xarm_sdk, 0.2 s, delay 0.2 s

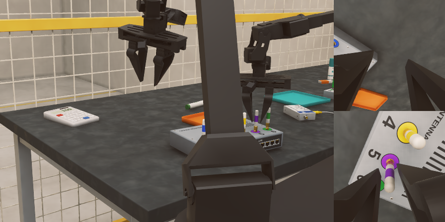R 373 -49 82, -1 -2 -100, 86 51 -2, 19. L 487 204 193, 16 -11 -98, 96 24 13, 36. Camera -217 846 376, 69 -68 -26, -70 -71 2
right.set_servo_cartesian([373.1, -49.3, 81.7, -178.9, 0.7, 120.7])
right.set_gripper_position(240)
left.set_servo_cartesian([487.2, 203.5, 193.0, 172.4, 8.1, 103.2])
left.set_gripper_position(458)

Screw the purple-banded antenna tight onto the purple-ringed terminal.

right.set_servo_cartesian([372.8, -49.0, 81.7, -178.7, -0.2, 171.2])
right.set_gripper_position(239)
left.set_servo_cartesian([487.3, 203.5, 192.9, 172.5, 8.0, 103.2])
